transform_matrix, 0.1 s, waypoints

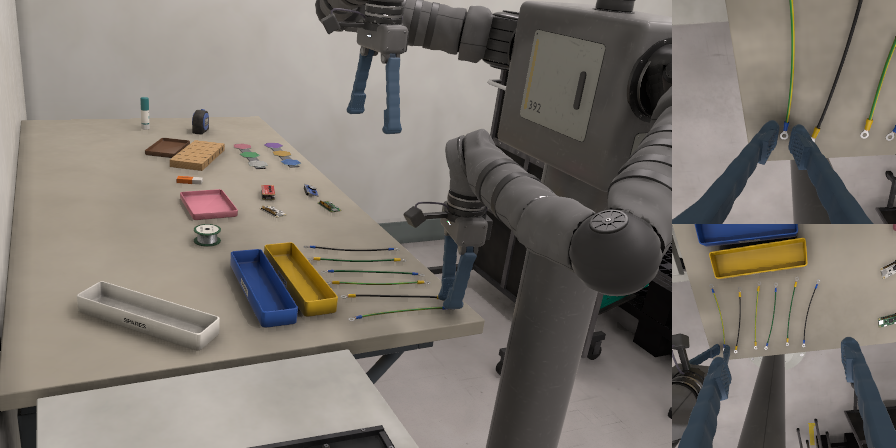R 400 -115 1094, 0 0 -100, 5 -100 0, 124. L 310 80 825, 0 0 -100, -22 -97 0, 13. Camera 916 942 1372, -37 -85 -38, -93 37 8
right matrix: 0.999 0.055 -0.001 0.400 0.055 -0.999 0.000 -0.115 -0.001 0.000 -1.000 1.094; gripper: 0.124
left matrix: 0.975 -0.223 -0.001 0.310 -0.223 -0.975 0.004 0.080 -0.002 -0.003 -1.000 0.825; gripper: 0.013

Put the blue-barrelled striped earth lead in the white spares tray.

right matrix: 0.999 0.055 0.000 0.399 0.055 -0.999 0.000 -0.115 0.000 0.000 -1.000 1.094
left matrix: 0.974 -0.228 0.000 0.311 -0.228 -0.974 0.002 0.079 0.000 -0.001 -1.000 0.817
